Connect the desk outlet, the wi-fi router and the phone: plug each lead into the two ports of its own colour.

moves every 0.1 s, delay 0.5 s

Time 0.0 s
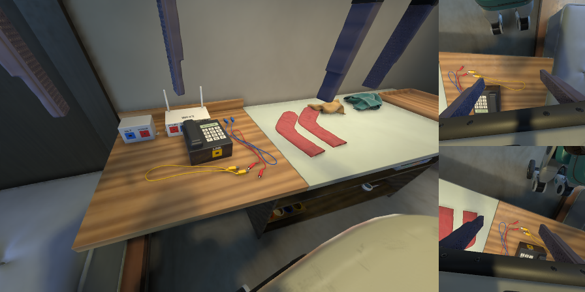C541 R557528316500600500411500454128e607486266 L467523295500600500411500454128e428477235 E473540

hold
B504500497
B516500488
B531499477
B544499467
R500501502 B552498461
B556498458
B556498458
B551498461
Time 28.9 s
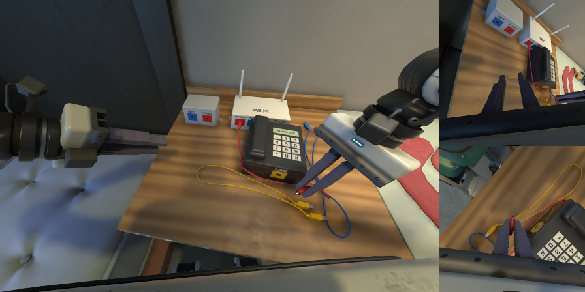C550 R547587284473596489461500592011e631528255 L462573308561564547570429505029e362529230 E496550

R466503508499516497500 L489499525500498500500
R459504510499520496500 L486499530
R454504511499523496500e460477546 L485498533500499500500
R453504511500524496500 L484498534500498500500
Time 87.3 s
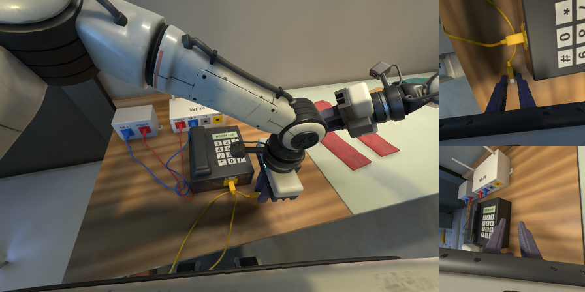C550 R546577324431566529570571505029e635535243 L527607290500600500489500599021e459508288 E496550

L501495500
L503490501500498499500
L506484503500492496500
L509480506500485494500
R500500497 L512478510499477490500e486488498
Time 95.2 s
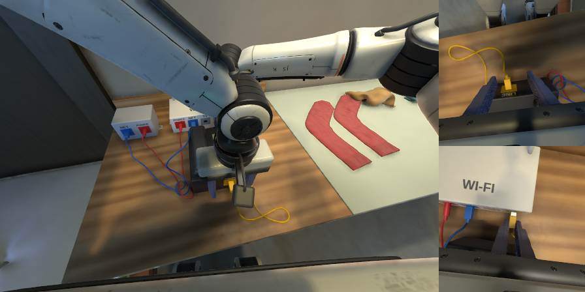C550 R498599355493594533598500521014e569520302 L504596288499600505402500482070e447482274 E496550

hold
R499499508
R500499505
R501499502502500500500
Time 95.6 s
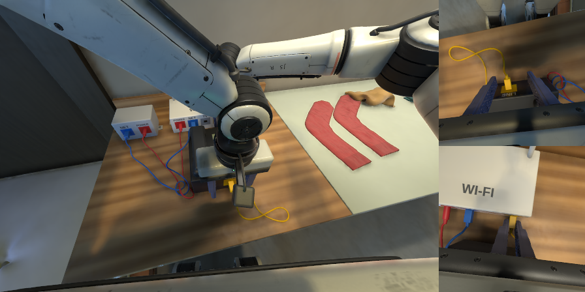C550 R497599357493594532598500522014e568520303 L504596288499600505402500482070e447482274 E496550

R501499499501500500500
hold
R501499499500500500515
hold
hold
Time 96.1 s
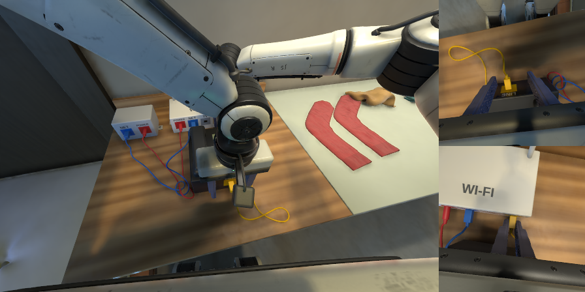C550 R497599357493594533598500522014e568520302 L504596288499600505402500482070e447482274 E496550

hold
hold
hold
L500501500
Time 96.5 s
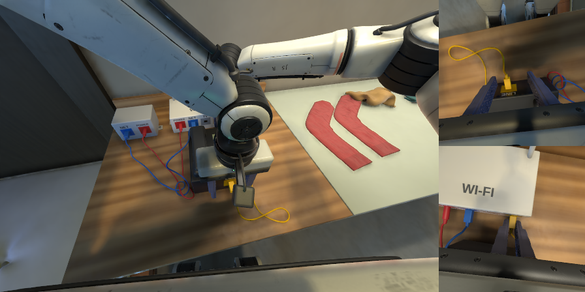C550 R497599357492594533598500522014e569520302 L504596288499600505402500482070e447482274 E496550

R500496498 L500503501
R502490496500500500540 L500507502
R507482492500500500540 L500511503
R513475488500500500521 L499513504
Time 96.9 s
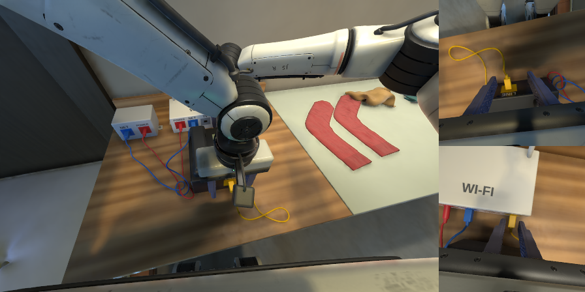C550 R497598356492594533598500522029e569520302 L504596288499600505402500482070e447482274 E496550

R523470484 L498510505501500501500
R533468482 L499506505
R541467480 L499502507
R544468479 L498501508
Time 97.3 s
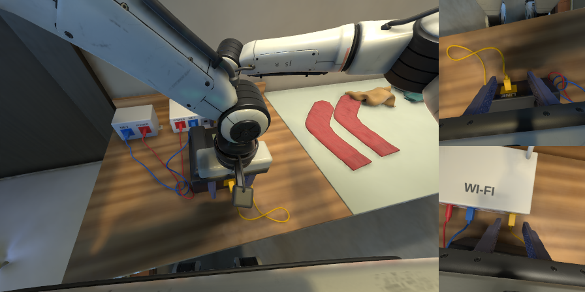C550 R498595355493594534598500522060e570518302 L504599289499600505402500482070e447483275 E496550

R542470480 L498500509
R537474483 L498499512
R527482488e522494482 L497499516e498501501
R517490493e513495488 L497499519502500500500e499500500
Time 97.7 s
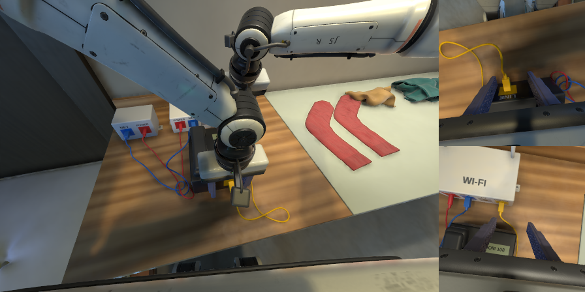C550 R510582348492594534598500522070e582511297 L504602291499600505402500482070e449485276 E496550

R508496497 L497499519
L497499518
L497499516
hold
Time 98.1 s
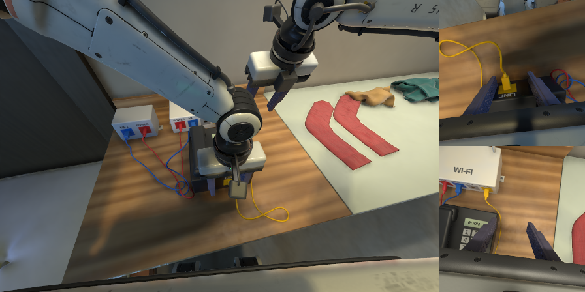C550 R527569340492594534598500522070e599508287 L503603293499600503402499482070e447487278 E496550

hold
hold
hold
hold
